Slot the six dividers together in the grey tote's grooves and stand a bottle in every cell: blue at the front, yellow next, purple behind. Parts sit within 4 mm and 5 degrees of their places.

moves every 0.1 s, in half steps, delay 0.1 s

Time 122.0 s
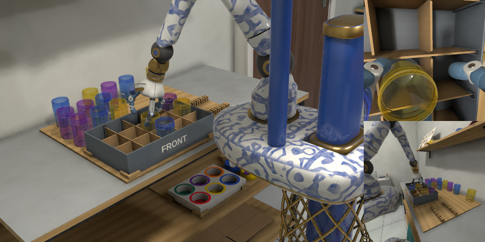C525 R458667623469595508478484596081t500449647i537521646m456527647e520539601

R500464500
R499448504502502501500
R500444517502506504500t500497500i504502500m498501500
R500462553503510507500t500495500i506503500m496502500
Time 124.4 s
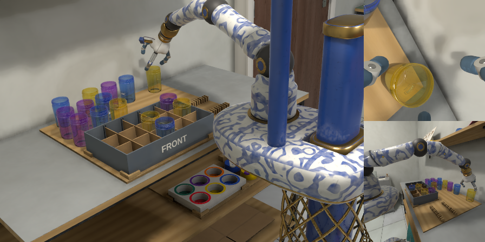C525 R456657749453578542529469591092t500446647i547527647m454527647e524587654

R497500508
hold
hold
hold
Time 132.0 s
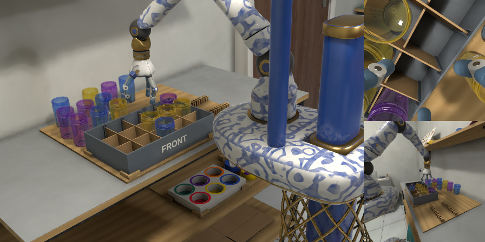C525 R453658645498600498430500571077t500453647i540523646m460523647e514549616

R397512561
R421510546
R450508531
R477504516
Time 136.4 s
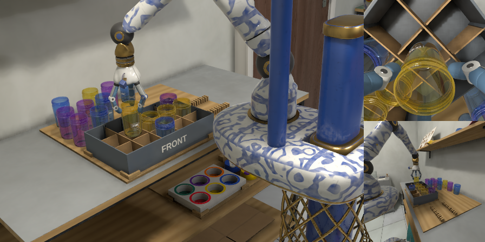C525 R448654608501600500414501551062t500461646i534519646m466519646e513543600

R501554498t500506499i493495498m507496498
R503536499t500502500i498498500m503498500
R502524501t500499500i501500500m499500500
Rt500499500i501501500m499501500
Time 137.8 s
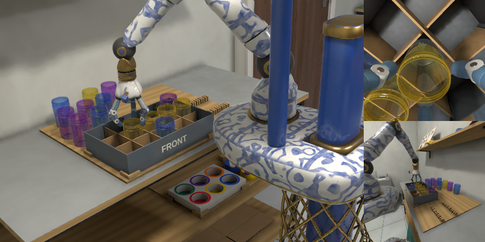C525 R448662609500600499415500553070t500457646i537521646m463522646e510546601

R463488566496522509500t500490500i509506500m491505500
R448500588495528511500t500492500
R444502602496532514500
R440500607497534515500
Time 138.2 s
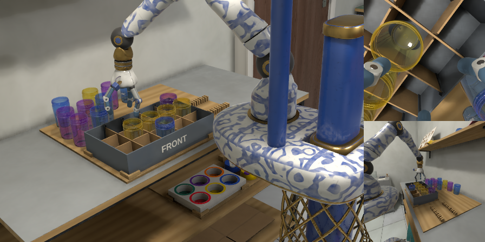C525 R440658621493600497426497567088t500447646i545526646m455526647e509549606

R437500607499534516500m499501500
R439500606500534517500
R440500607500534517500
R440500607500534517500
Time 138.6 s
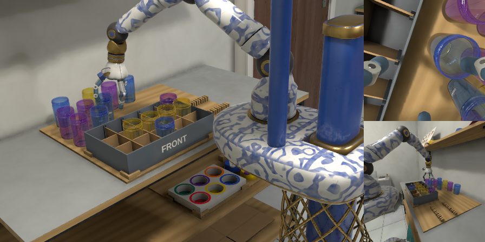C525 R427658644482598498445492583091t500446646i546527646m454527647e504559616

R439502606503532517500
R442502596504530515500
R449502586505528513500
R462500564505522511500
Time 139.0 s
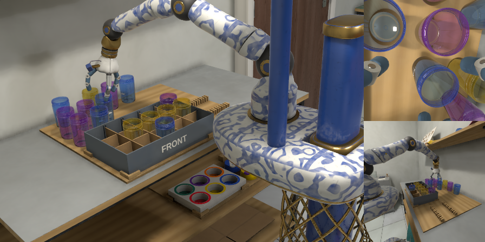C525 R414659666472596504468487594092t500446646i546527646m453527647e499574624

R475500537503514507500
R489500517
hold
R499498502501500503500
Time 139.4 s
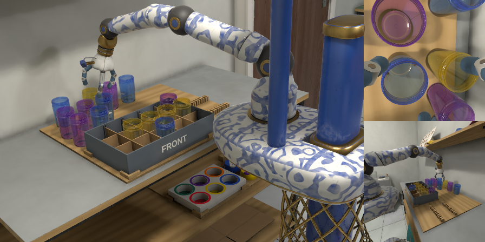C525 R408659676469595509479484597092t500446646i546527646m453527647e496585627

R498498499
hold
hold
hold
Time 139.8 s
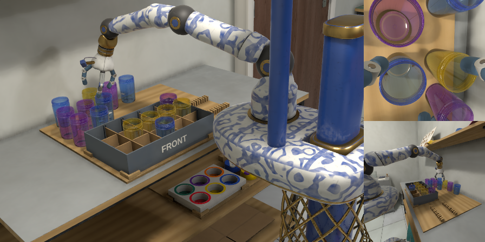C525 R408659676467594509480484597092t500446646i546527646m453527647e496584627

R501510498
R499522497
R499530497
R500534500t500503500i497498500m502498500
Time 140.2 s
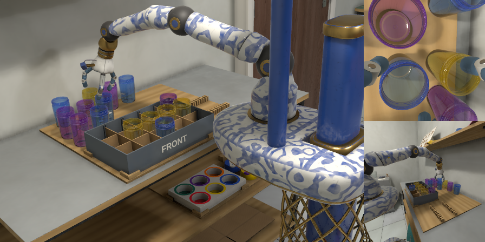C525 R408662676468594509480484596092t500446646i546527646m453527647e496585627

R500532500t500509500i492495500m507496500
R500524500t500512500i489493500m510494500
R500512500t500512500i489493500m511494500
Rt500501500i499499500m501499500
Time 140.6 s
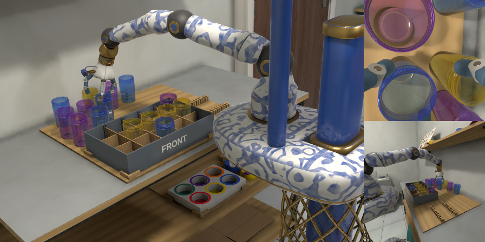C525 R408668676467594509480484596075t500455647i538522646m460524647e495588628

Rt500502499i498499499m504496499
Rt500506499i495497499m508492498
R500500500t500508499i492495499m510492498
R502484497t500511499i491495499m512490498
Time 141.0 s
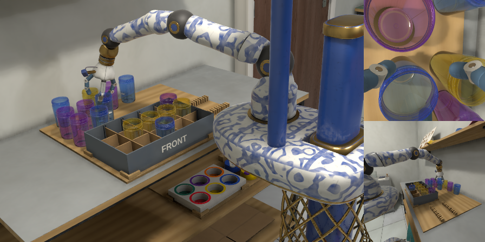C525 R408668676468594509480484597070t500455646i534519645m461524646e495588628

R504464493500498500500t500511499i493496499m512489498
R511430481500492500500t500511498i495497499m511488498
R518402469500486500500t500511498m510487498
R525384459500484500500
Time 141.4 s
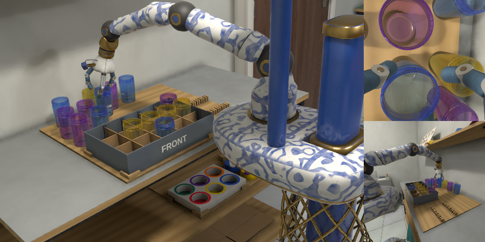C525 R409657673467594508476483596062t500457647i526515644m464525646e497581627

R530384452500482500500
R539400435499482497500m509486497
R551424416499482497500
R561458399498482499500
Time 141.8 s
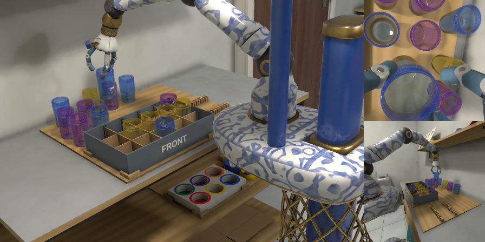C525 R417635661466594504464483592061t500457647i525514644m464525647e506560620

R565486389498482499500
R567500386498482499500m508485497
R567506386498482499500
R567508386499482497500
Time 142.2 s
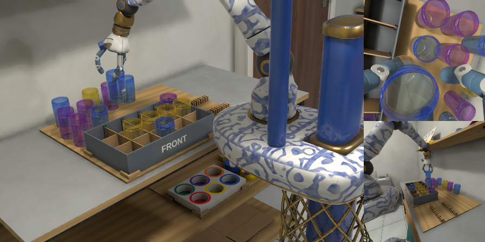C525 R430632637465594500452482586062t500457647i525514644m463524647e519542609

R567508386499482497500
R567508386498482499500
R567508386497482498500
R564508391497484498500
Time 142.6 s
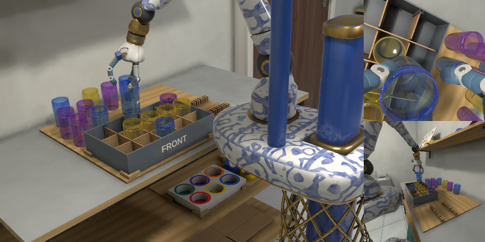C525 R445634613466594496441482579062t500457647i525514644m462524647e532533599

R558508399499486497500
R545506426499488497500
R528502454498492499500
R512502479498496499500
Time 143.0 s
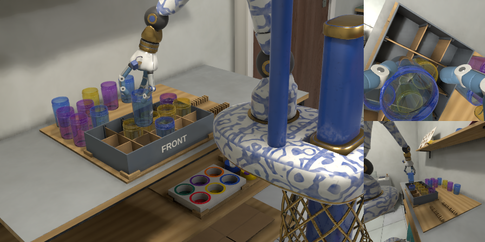C525 R456635595467594493434483573062t500457647i525514644m462524647e541528591

R503500492
hold
hold
R503514499498500499500
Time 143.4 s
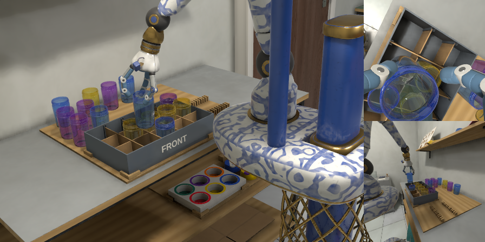C525 R457635593467594492433483572062t500457647i525514644m462524647e543528590

R504532498499500497500
R501558498499500497500
R500578500
R500590500
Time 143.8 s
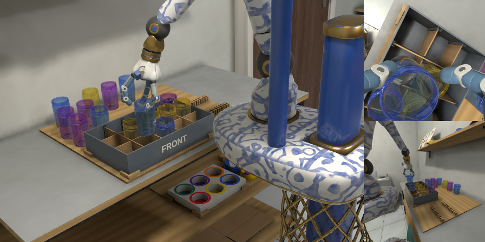C525 R457645593469595491433485572062t500457647i525514644m462524647e538529592

R502590501
R502574501
R502556501t500508499m507489499
R503538499t500503500m502496500
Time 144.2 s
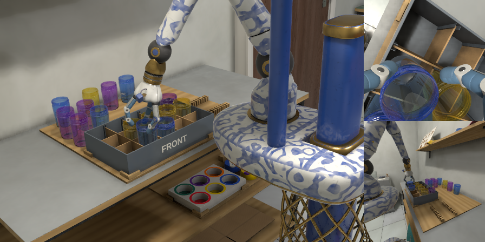C525 R458662593469595491433485573062t500457647i525514644m462524647e525535598

R500524500t500499500m499500500
Rt500499500i501501500m499501500
R500500500t500498500i502501500m499501500
Rt500498500i503502500m498501500
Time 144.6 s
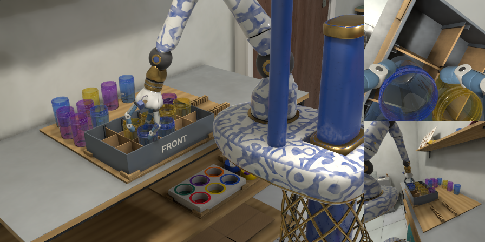C525 R458666593469595491433485573065t500455647i525515644m461525647e521538599

Rt500495500i508504501m495502500
Rt500494500i514508502m494502500
Rt500496500i513508502m496500500
R500496500t500501500m499499500
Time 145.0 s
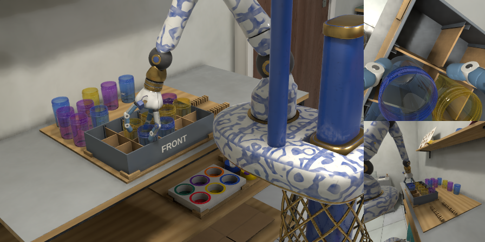C525 R458666593469595491433485573079t500449647i535520646m456527647e521538599

R499482502i505503501m502498500
R498462506500502500500
R497438522501514503500
R493424546499524504500t500497500i503502500m498501500
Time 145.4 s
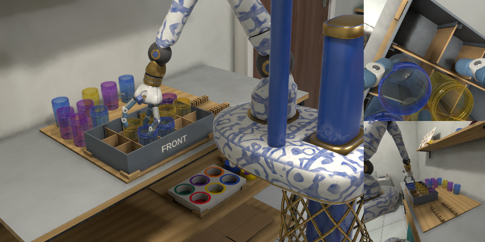C525 R457661594468594492434484574082t500451647i542524647m457525647e524536598

R485440576498532506500t500495500i505503500m496502500
R477468605499538509500
R473488619501538510500
R473496626502538508500
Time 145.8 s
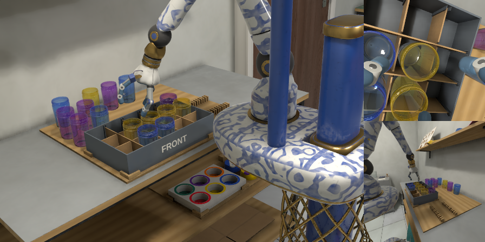C525 R453650612462592500456482588091t500447647i546527647m454527647e532532598

R473500629503540509500
R473502629503540509500
R472500628504538508500
R472500628506538509500
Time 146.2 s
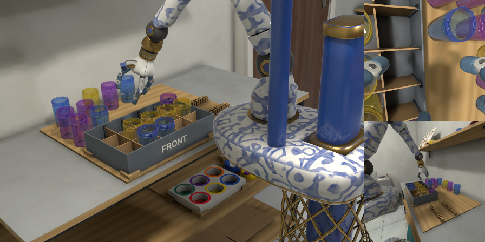C525 R447650640458590512483479596092t500446647i547527647m453527647e527536605

R472502628506540509500
R472504628506540509500
R470506627507540507500
R469506629507540507500
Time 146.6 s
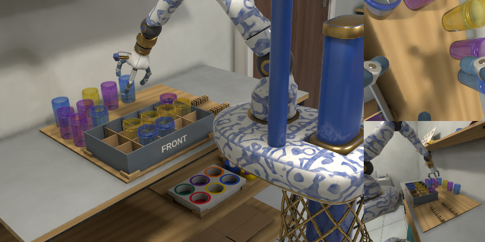C525 R441650668459587527513476596092t500446647i547527647m453527647e518544611

R469508629509538508500e443562527
R472510628510538507500e442574529
R470510627510540507500
R468510626510540507500
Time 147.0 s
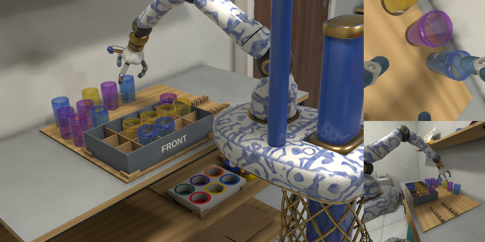C525 R435652696466584542541473587092t500446647i547527647m453527647e506557617

R469508621511536505500
R471508611509532504500
R478508579508524503500
R485506548506516502500
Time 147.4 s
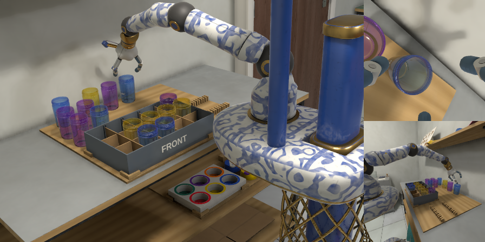C525 R429654722476581554562470572092t500446647i547527647m453527647e496582626

R493502522
R497502505503502502500
hold
hold
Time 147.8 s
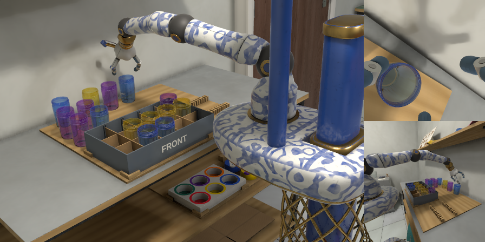C525 R428654726478579557566469568092t500446647i547527647m453527647e496592631

B500501500
B500507500
B500516500
B500522500
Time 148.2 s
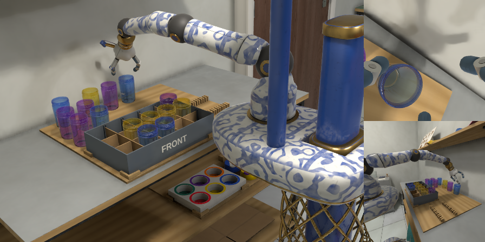C525 R427654725478579557566469568092t500446647i547527647m453527647e495592630

B500519500
hold
hold
B500500500
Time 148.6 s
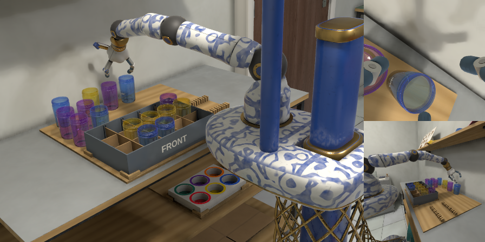C525 R422654720478579557566469568092t500446647i547527647m453527647e490592624

B500503500
B500504500
B500505500
B500506500
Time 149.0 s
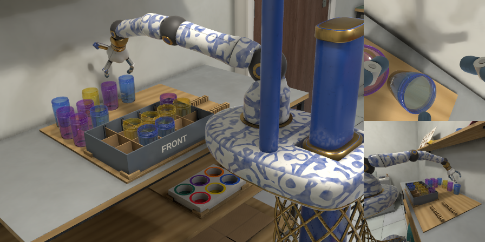C525 R421654719478579557566469568092t500446647i547527647m453527647e489592624

B500507500
B500507500
B500508500
B500509500
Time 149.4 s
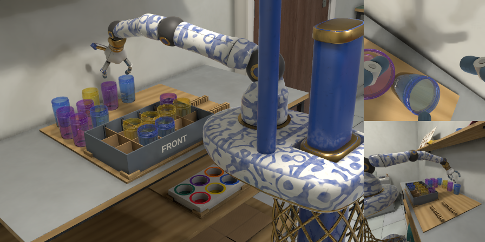C525 R419654717478579557566469568092t500446647i547527647m453527647e487592622

B500509500
B500510500
B500510500
B500511500
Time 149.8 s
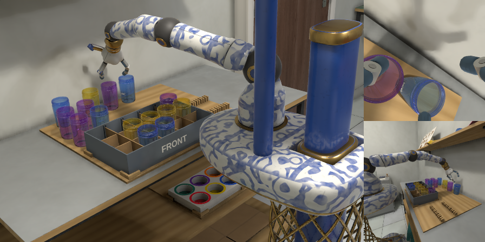C525 R416654715478579557566469568092t500446647i547527647m453527647e484592619

B500511500
B500511500
B500510500
B500510500
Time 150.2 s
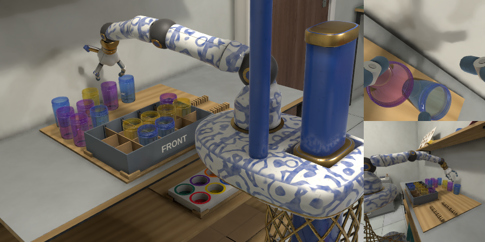C525 R413654711478579557566469568092t500446647i547527647m453527647e481592616

B500511500
B500511500
B500510500
B500509500
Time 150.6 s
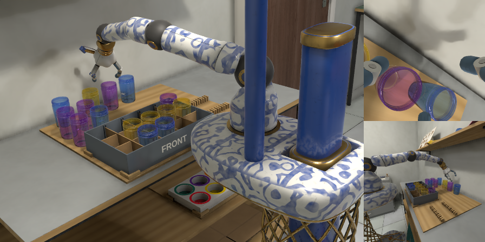C525 R410654708478579557566469568092t500446647i547527647m453527647e478592613

B500508500
B500508500
B500507500
B500506500
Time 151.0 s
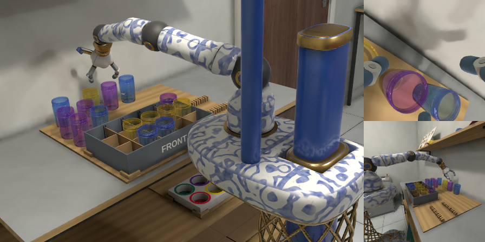C525 R407654706478579557566469568092t500446647i547527647m453527647e475592610

B500505500
B500505500
hold
B500502500
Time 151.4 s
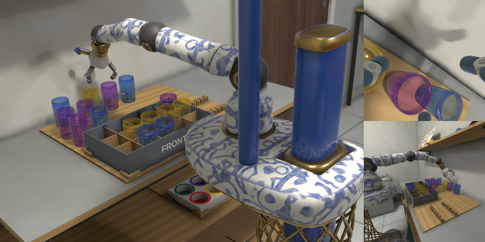C525 R405654704478579557566469568092t500446647i547527647m453527647e473592609

hold
hold
B500501500
hold
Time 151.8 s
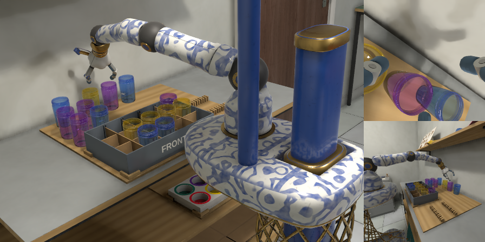C525 R405654704478579557566469568092t500446647i547527647m453527647e473592608

B500501500
B500502500
B500503500
B500503500
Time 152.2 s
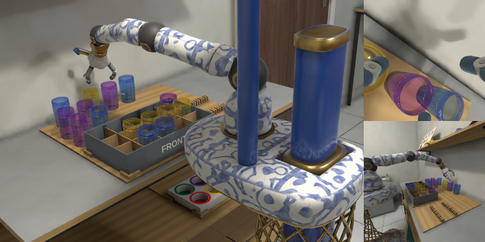C525 R405654703478579557566469568092t500446647i547527647m453527647e473592608

B500503500
B500503500
B500504500
B500504500
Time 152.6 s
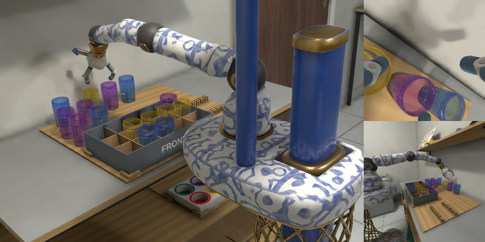C525 R404654702478579557566469568092t500446647i547527647m453527647e472592607

B500504500
B500504500
B500505500
B500505500
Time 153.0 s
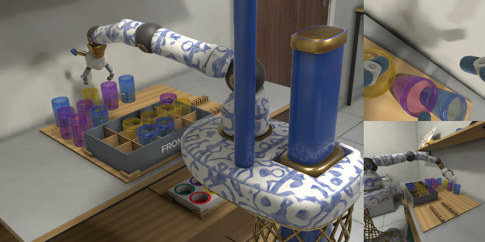C525 R403654701478579557566469568092t500446647i547527647m453527647e470592606

B500506500
B500506500
B500505500
B500505500
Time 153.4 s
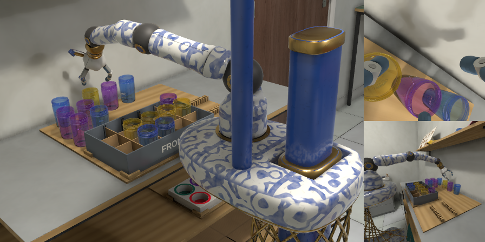C525 R401654699478579557566469568092t500446647i547527647m453527647e469592604

B500505500
B500506500
B501506500
B501505500
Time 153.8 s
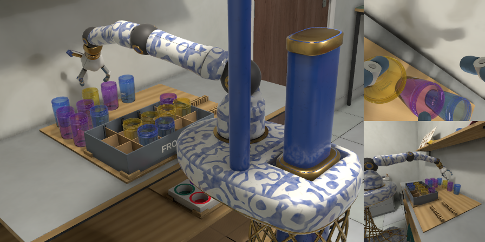C525 R399654698478579557566469568092t500446647i547527647m453527647e467592602

B500504500
B499505500
B500505500
B500504500
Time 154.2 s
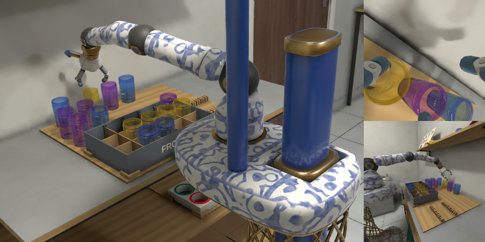C525 R398654696478579557566469568092t500446647i547527647m453527647e465592601

B500504500
B500504500
B500503500
B500502500
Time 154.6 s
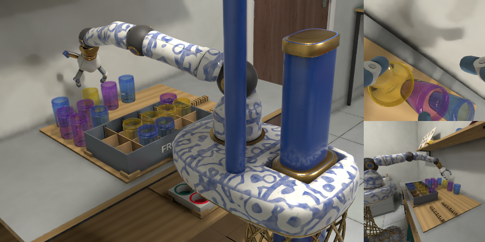C525 R396654695478579557566469568092t500446647i547527647m453527647e464592600

B500502500
B500502500
B500502500
hold
